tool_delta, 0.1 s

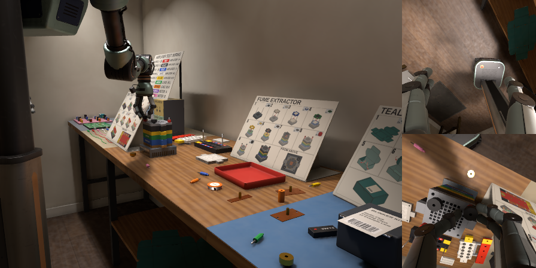R -255 170 1426, 0 100 0, -84 0 55, 26, tips 0 -22 145, 12 21 146, -12 21 147. L -758 129 1278, 0 100 0, 99 0 -14, 126, tips 0 75 145, 12 -74 147, -12 -74 147. Base. Camera 350, 0 18 98, 100 0 0

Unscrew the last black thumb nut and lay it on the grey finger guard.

R501500500500500560501t500500500i500500500m500500500 L500500500500500500500 B500500500
